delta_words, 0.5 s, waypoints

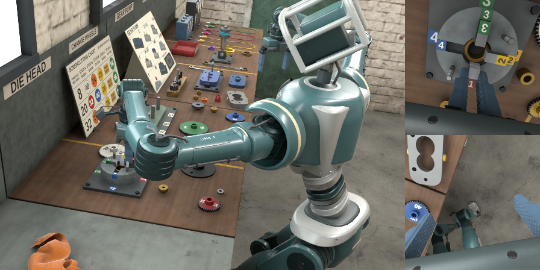R 339 580 1739, 0 100 0, 88 0 47, 110. L -147 681 1119, -1 100 0, 16 0 99, 12. Base. Camera 760, 4 47 88, 100 -9 0

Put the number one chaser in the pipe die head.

R right 0 L down 11 tipaway 0 close 12 B500500500
